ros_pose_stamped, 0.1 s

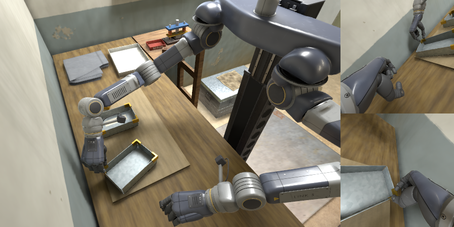R 652 -11 78, 0 0 -100, 43 90 0, 5, tips 15 32 125, 16 61 125, 7 44 74, -10 40 66, -22 39 60. L 504 268 129, 31 -15 -94, -85 40 -34, 14, tips 18 -26 106, 17 -68 108, 6 -44 74, -10 -40 66, -21 -39 59. Base. Camera 609 437 761, -33 -61 -72, -88 48 0
right_pose: {position: {x: 0.6517, y: -0.0110, z: 0.0777}, orientation: {x: 0.219, y: 0.976, z: 0.000, w: 0.002}}
right_gripper: {position: 0.0053}
right_thumb: {thumb_x: 0.0148, thumb_y: 0.0320, thumb_z: 0.1246}
right_index: {index_x: 0.0157, index_y: 0.0608, index_z: 0.1252}
right_middle: {middle_x: 0.0065, middle_y: 0.0437, middle_z: 0.0742}
right_ring: {ring_x: -0.0099, ring_y: 0.0401, ring_z: 0.0662}
right_little: {little_x: -0.0215, little_y: 0.0387, little_z: 0.0599}
left_pose: {position: {x: 0.5041, y: 0.2676, z: 0.1289}, orientation: {x: -0.529, y: 0.831, z: -0.148, w: 0.093}}
left_gripper: {position: 0.0145}
left_thumb: {thumb_x: 0.0176, thumb_y: -0.0262, thumb_z: 0.1061}
left_index: {index_x: 0.0171, index_y: -0.0679, index_z: 0.1081}
left_middle: {middle_x: 0.0063, middle_y: -0.0435, middle_z: 0.0743}
left_ring: {ring_x: -0.0099, ring_y: -0.0400, ring_z: 0.0662}
left_little: {little_x: -0.0215, little_y: -0.0391, little_z: 0.0593}
base: {forward: 0.0000, left: 0.0000, turn_left: 0.000}

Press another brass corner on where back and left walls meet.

right_pose: {position: {x: 0.6500, y: -0.0126, z: 0.0641}, orientation: {x: 0.219, y: 0.976, z: -0.002, w: 0.002}}
right_gripper: {position: 0.0050}
right_thumb: {thumb_x: 0.0149, thumb_y: 0.0332, thumb_z: 0.1245}
right_index: {index_x: 0.0158, index_y: 0.0610, index_z: 0.1253}
right_middle: {middle_x: 0.0065, middle_y: 0.0438, middle_z: 0.0743}
right_ring: {ring_x: -0.0099, ring_y: 0.0401, ring_z: 0.0657}
right_little: {little_x: -0.0213, little_y: 0.0387, little_z: 0.0600}
left_pose: {position: {x: 0.5038, y: 0.2675, z: 0.1292}, orientation: {x: -0.529, y: 0.831, z: -0.148, w: 0.093}}
left_gripper: {position: 0.0146}
left_thumb: {thumb_x: 0.0174, thumb_y: -0.0268, thumb_z: 0.1061}
left_index: {index_x: 0.0176, index_y: -0.0673, index_z: 0.1079}
left_middle: {middle_x: 0.0063, middle_y: -0.0439, middle_z: 0.0745}
left_ring: {ring_x: -0.0099, ring_y: -0.0402, ring_z: 0.0663}
left_little: {little_x: -0.0212, little_y: -0.0392, little_z: 0.0598}
base: {forward: -0.0001, left: 0.0000, turn_left: 0.000}
